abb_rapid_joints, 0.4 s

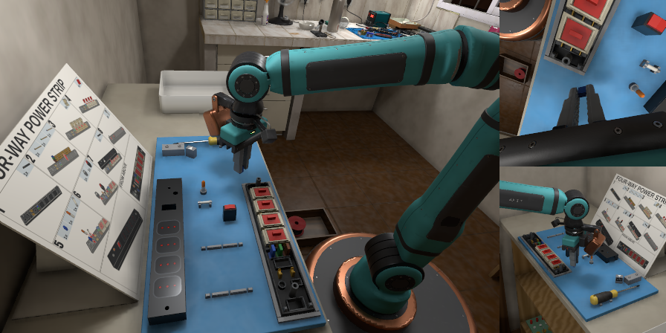R joints 10 -11 114 0 77 36, 534 -88 69, 0 -1 -100, 72 69 0, 13. Camera 601 490 514, -12 -78 -61, -99 9 9
MoveAbsJ [10.3,-10.7,113.6,-0.4,76.8,35.7], vmax, fine, tool0;
g_MoveTo 12.7;

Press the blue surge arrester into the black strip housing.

MoveAbsJ [-3.2,-14.9,115.8,-0.1,78.8,63.9], vmax, fine, tool0;
g_MoveTo 0.0;
